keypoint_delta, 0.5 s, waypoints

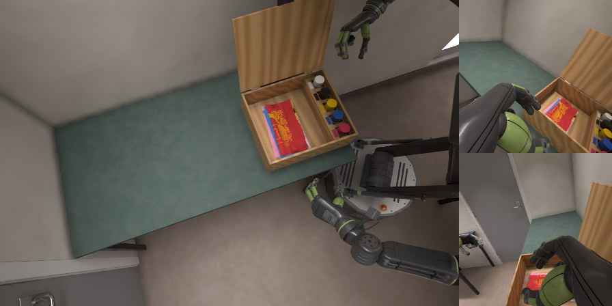R 386 819 621, 1 59 -81, -99 -11 -9, 40, tips 15 19 125, 24 74 125, 7 74 125, -10 40 66, -21 40 59. L 276 906 197, 23 58 78, 96 -1 -27, 46, tips 15 -17 125, 24 -77 125, 6 -77 125, -10 -40 66, -21 -39 59. Base. Camera 1194, -3 95 32, 100 3 0

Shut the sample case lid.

R500448534470481479461491508t500500500i500500500m500499500r500500500l499500499 L500500500496500502505500499t500501500i500500500m500501500r500500500l500500499 B500500500
